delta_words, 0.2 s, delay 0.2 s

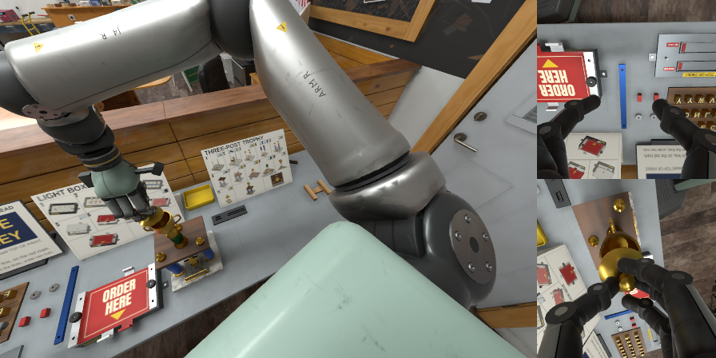R -312 390 239, 4 99 -12, 28 -13 -95, 12, tips 0 -15 144, 23 0 144, 0 14 147, -23 0 143. L -674 524 -39, 1 100 0, -94 0 -34, 55, tips 0 37 144, 23 -102 129, 0 -36 147, -23 -103 129. Base. Camera 785, 0 75 66, 100 0 0

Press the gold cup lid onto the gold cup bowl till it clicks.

R right 11 down 11 away 5 tipnear 2 tipright 1 close 12t500508497i500500500m500485494r500500500 L right 1 away 2 tipaway 0 open 1t500500500i500501500m500500500r500501500 B500500500
